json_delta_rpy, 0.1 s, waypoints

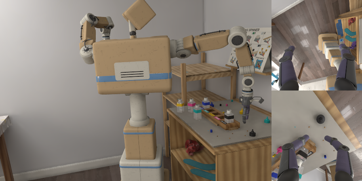R 15 -633 105, 5 2 -100, -90 44 -4, 44, tips 0 -31 146, 0 30 147. L 455 279 450, 0 0 -100, 0 -100 0, 126, tips 0 75 146, 0 -74 147. Base. Camera -1441 -236 679, 96 16 -24, 15 -99 -8

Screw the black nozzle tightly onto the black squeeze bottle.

{"right": {"position": {"x": -23.5, "y": -30.1, "z": -29.5}, "rotation": {"roll": -0.9, "pitch": 2.5, "yaw": 15.0}, "thumb": {"thumb_x": 0.0, "thumb_y": -0.2, "thumb_z": 0.0}, "index": {"index_x": 0.0, "index_y": 0.4, "index_z": -0.1}}, "left": {"position": {"x": 0.3, "y": 0.9, "z": 0.6}, "rotation": {"roll": -0.1, "pitch": -0.1, "yaw": 0.0}}, "base": {"forward": -0.3, "left": -0.4, "turn_left": 0.1}}
